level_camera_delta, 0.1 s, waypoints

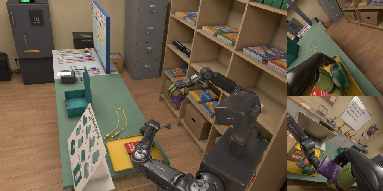R 243 723 1178, -26 96 -1, -96 -26 -1, 50, tips 15 12 124, 21 77 125, 4 77 126, -12 77 121, -28 72 109. L 109 1024 1138, 1 100 -1, 21 -1 -98, 92, tips 15 8 124, 21 -97 127, 4 -102 125, -13 -102 122, -28 -100 104. Base. Camera 1899, 4 52 85, 100 -7 0

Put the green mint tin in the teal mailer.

R501499500500501499485t500521497i500488498m500494498r500497500l500500500 L501507500500501500501t500500500i500496498m500500501r500500500l500499500 B500500500
